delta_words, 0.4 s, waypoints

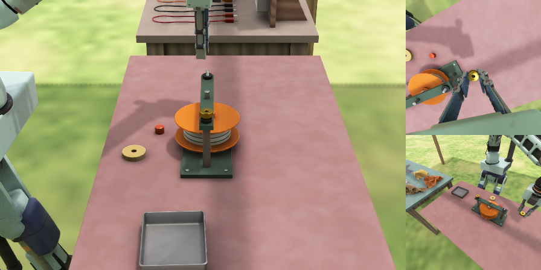R -6 641 1546, 1 100 0, 18 0 98, 25. Base. Camera 805, 0 50 86, 100 1 0

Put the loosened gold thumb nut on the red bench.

R left 4 down 51 away 33 cw 25 close 25 B500500500
